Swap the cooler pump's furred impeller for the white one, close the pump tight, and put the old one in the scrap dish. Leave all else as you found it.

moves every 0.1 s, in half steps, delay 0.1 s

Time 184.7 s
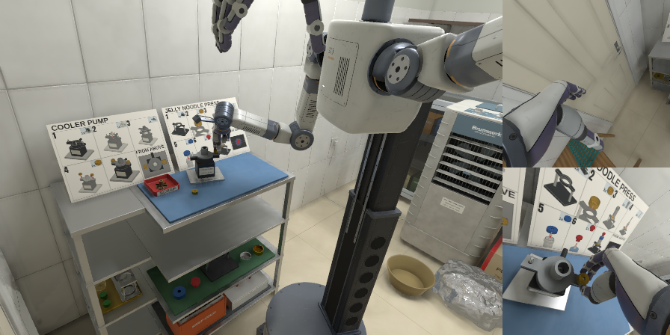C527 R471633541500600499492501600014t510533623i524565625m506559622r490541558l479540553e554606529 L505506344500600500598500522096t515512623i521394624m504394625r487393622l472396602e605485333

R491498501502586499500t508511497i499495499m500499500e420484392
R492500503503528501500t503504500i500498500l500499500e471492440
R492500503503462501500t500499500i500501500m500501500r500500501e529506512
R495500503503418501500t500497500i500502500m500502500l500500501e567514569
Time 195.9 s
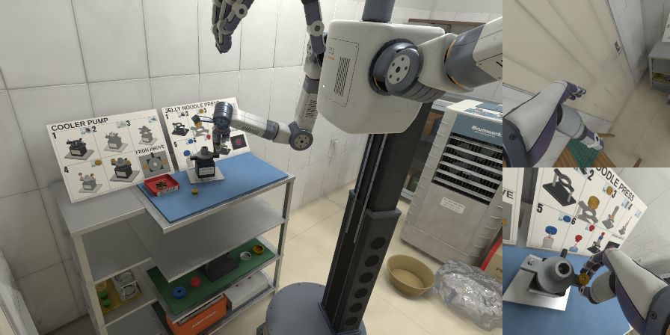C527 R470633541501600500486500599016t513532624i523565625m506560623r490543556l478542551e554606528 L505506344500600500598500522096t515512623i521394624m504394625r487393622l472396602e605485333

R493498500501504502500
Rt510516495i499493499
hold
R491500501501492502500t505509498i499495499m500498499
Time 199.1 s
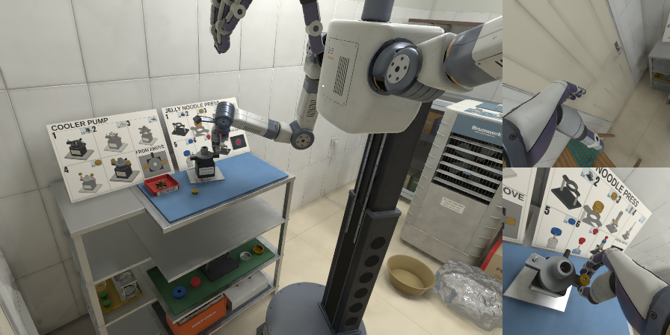C527 R470633541500600500481500598018t514531624i524564625m507563624r490543556l478541551e555606530 L505506344500600500598500522096t515512623i521394624m504394625r487393622l472396602e605485333

hold
Rt504516495
hold
R499500503500498500500t504513496i499495498m499495498
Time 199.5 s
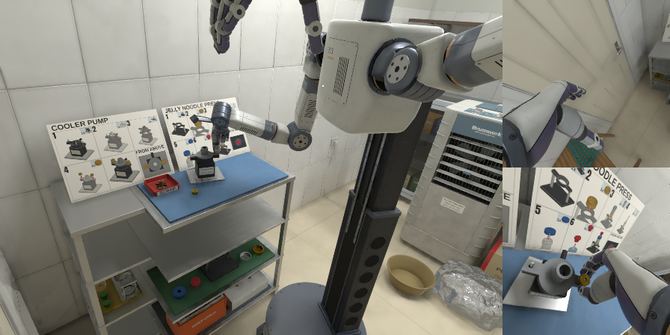C527 R470633541500600501488499599018t514531624i524564625m507563624r490543556l478541551e552606527 L505506344500600500598500522096t515512623i521394624m504394625r487393622l472396602e605485333

R498502501500480500500t501505499i500498500m500498500
R499502503500458500500t500499500i500501500m500501500
R501500502500442500500t500497500i500503500m501503500
R501502502500434500500t499498500i500503500m500503500e548486572
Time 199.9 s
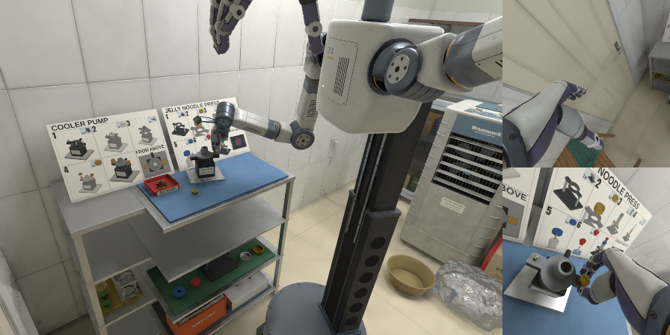C527 R469633542500600501470499595021t515528624i524565625m506564625r490543556l478541551e556606531 L505506344500600500598500522096t515512623i521394624m504394625r487393622l472396602e605485333

R500502500498430501500
R500500500497428499500i500501500m500501500
R502498499500428500500i500499500
R502498499500428500500t501504500i500496500m500497500r500497510l501498508e536458591
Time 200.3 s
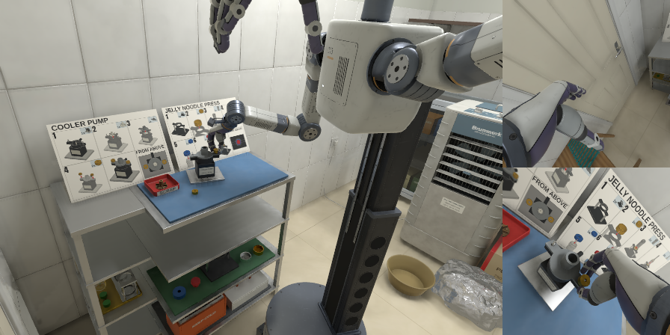C527 R469633542501600501429500570025t514526624i524567625m506567625r490543556l478541551e565602545 L505506344500600500598500522096t515512623i521394624m504394625r487393622l472396602e605485333

R502500499498432501500t501505499i500499500m500499500l501498509
R500500496497442499500t502510498i500496499m500497499r500499506l501499506
R501502497498496501500t502516495i499495498m499495498r500501498l500501499
R499502498498554501500t502514496i499494498r500500497
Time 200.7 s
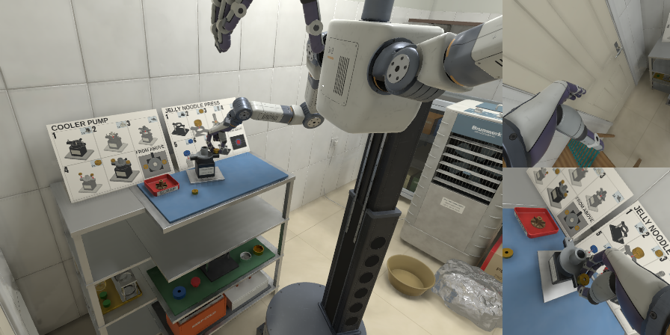C527 R470633542500600501406500535020t515530624i523566625m506564624r490540564l479539558e570594562 L505506344500600500598500522096t515512623i521394624m504394625r487393622l472396602e605485333

R498500497500560500500t502514496i499494499r500500497
R498500497502530499500t504515495i499493498m500495498r500500497l501501498
Rt506514496l501501498
Rt506516496i499491498m500493498r500501497l500500498
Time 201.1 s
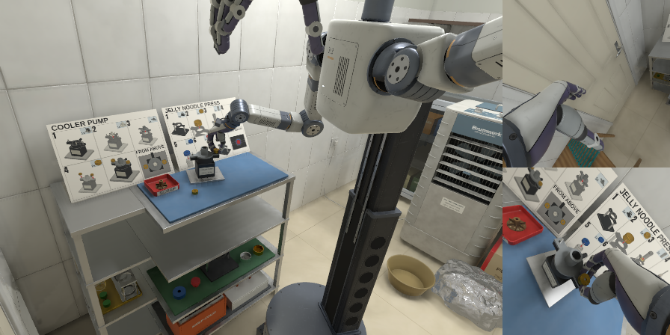C527 R470633541500600501421500561018t512532623i523565625m506564624r490541560l479541555e568600551 L505506344500600500598500522096t515512623i521394624m504394625r487393622l472396602e605485333

Ri499492498r500501497l500500498
R497500499500512500500
R497500499500532500500t507516495r500501498l500501498e482514469
R497500499500548500500
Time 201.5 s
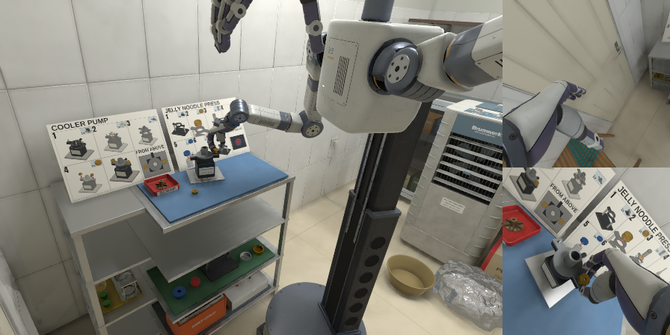C527 R470633542500600501424500565017t511531624i524564625m506562624r490542557l479541553e568600550 L505506344500600500598500522096t515512623i521394624m504394625r487393622l472396602e605485333

R497500499500556500500t507514496i499493498m500496498r499501499
R497500499500556500500l500500499
R497500499500556500500t507513496i499494498
R497500499500558500500
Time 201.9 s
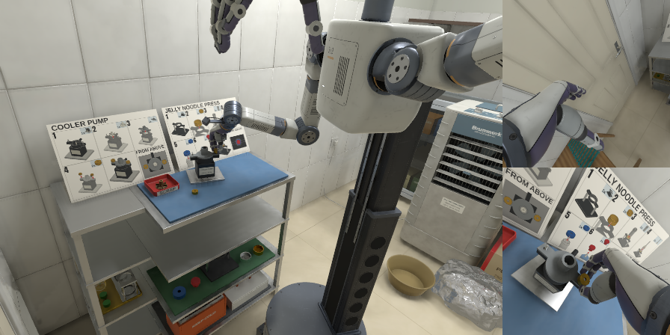C527 R470633541500600500453500588017t512531624i524564625m506563624r490542556l478542551e562604539 L505506344500600500598500522096t515512623i521394624m504394625r487393622l472396602e605485333

R496500500502558499500t508514496i498493498e451508446
R496500500502548499500t509516495m500495498
R497500499500528500500i498492498
R498500501t511517495m500494498
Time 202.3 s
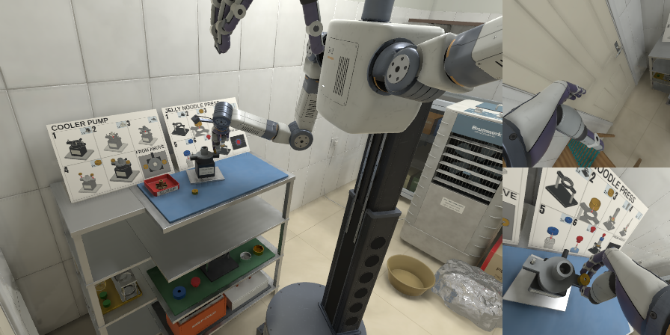C527 R470633541500600500485500599017t510532623i524564625m506563624r489542556l478542551e554606528 L505506344500600500598500522096t515512623i521394624m504394625r487393622l472396602e605485333

Rt511516495
hold
R497500502502500499500t510513496i499493498m500495498
R497500502502482499500t504505499i499497499m500498499
R497500502500460500500t500499500i500501500m500501500
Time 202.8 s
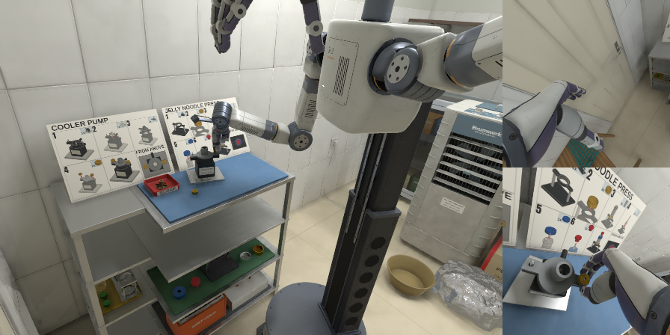C527 R470633541501600500487500599017t511532623i524564625m506563624r489542556l478542551e553606527 L505506344500600500598500522096t515512623i521394624m504394625r487393622l472396602e605485333

R498500501498442501500t500497500i500503500m500503500
R498500501500434500500i500503500m500504500e548486572
R501500502500432500500
R501500502500432500500i500499500m500501500
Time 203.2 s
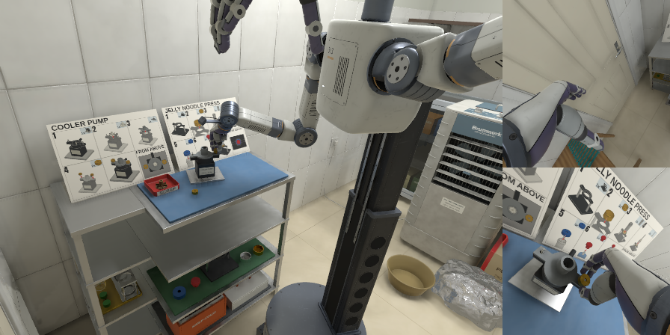C527 R469633541501600500452500588023t510528624i524567625m506565624r489542556l478542551e560605537 L505506344500600500598500522096t515512623i521394624m504394625r487393622l472396602e605485333

R501500502498430501500i500499500m500499500
R503500501498430501500t505500501i500497501m501498502r501498510l501497509e536460591
R502500499498432501500t505499501
R500500500500444500500t504501500i500501500m500502500
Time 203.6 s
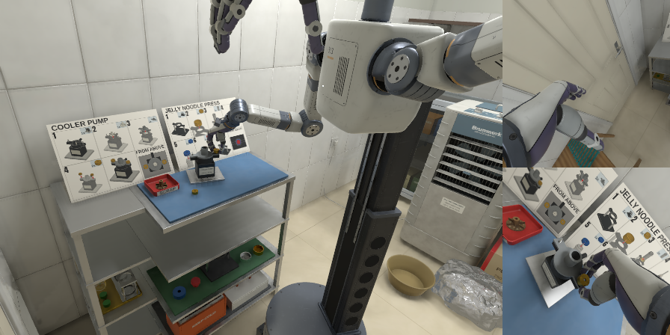C527 R470633542500600501417500556023t511528624i523566625m506566625r490542558l478541553e568599554 L505506344500600500598500522096t515512623i521394624m504394625r487393622l472396602e605485333

R500502500500498500500t502507499i500499499m500499499r500500501l500501501
R500502500498554501500t501514496i499495498m500496497r500500497l501501498
R501500497498560501500t502520494i499491498m500491497
R499500498r500500497l501500497
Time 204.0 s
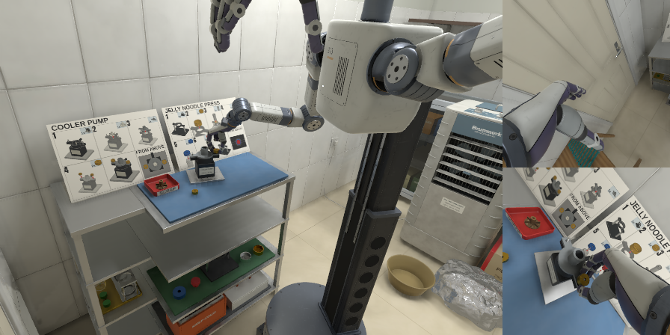C527 R470633542500600500414500550020t514530624i524565625m506564624r490540565l479539559e569598556 L505506344500600500598500522096t515512623i521394624m504394625r487393622l472396602e605485333

Rt505516496i499491498r500500497
Rt506516495l500500498
Rr499500497l500500498
R497500499500512500500t506515496m499495499l500500498
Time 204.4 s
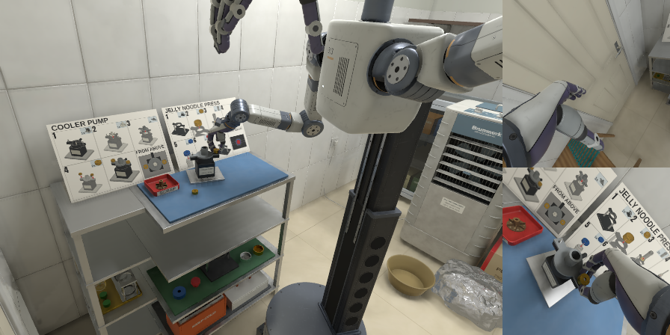C527 R470633542500600500421500561018t513531624i524564625m506563624r491540561l479539556e568600551 L505506344500600500598500522096t515512623i521394624m504394625r487393622l472396602e605485333

R497500499502532499500t506517495m499494498r500501497l500501498e481514467
R497500499502548499500t506516495m500495498l500501498
R497502499500556500500t507515495m500496498r500501498l500501498
R497502499500558500500t509513497i498493498m500497499r499501498
